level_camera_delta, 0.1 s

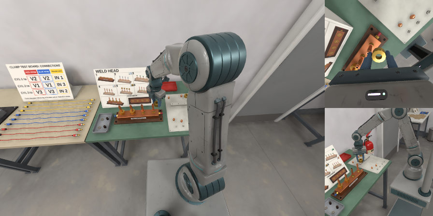R -36 514 477, 1 100 0, 75 -1 -67, 38. Base. Head -2 50. Camera 678, 0 76 65, 100 0 0

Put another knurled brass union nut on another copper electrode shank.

R450486500500446501490 B500500500 E501500
